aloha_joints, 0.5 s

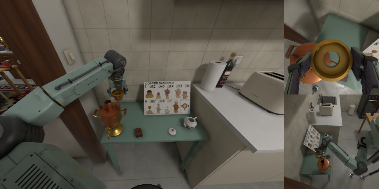R joints -79 108 70 105 -91 -91 119, 724 220 314, 36 21 -91, 53 -85 1, 80. Torso joints 599. Base. Camera 244 10 647, 82 9 -57, 11 -99 0
[-1.375, 1.888, 1.226, 1.834, -1.595, -1.593, 2.071, 0.67, 0.599, 0.000, 0.000, 0.000]

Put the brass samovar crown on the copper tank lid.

[-1.544, 1.868, 1.135, 1.864, -1.642, -1.634, 2.194, 0.54, 0.601, 0.000, 0.000, 0.000]
